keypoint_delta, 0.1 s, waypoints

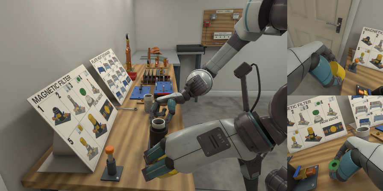R 54 438 725, -37 69 -63, -86 0 51, 23, tips 22 29 153, 22 88 155, 8 56 79. L 43 279 313, -29 77 57, 89 0 45, 50, tips 21 -22 153, 30 -92 154, 6 -94 154. Base. Camera 457, -1 39 92, 100 3 0

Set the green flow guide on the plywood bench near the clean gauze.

R500499500503501497496501502t500498500i500502500m500499501 L500500500486500494515500508t502481496i499511498m501507498 B500500500
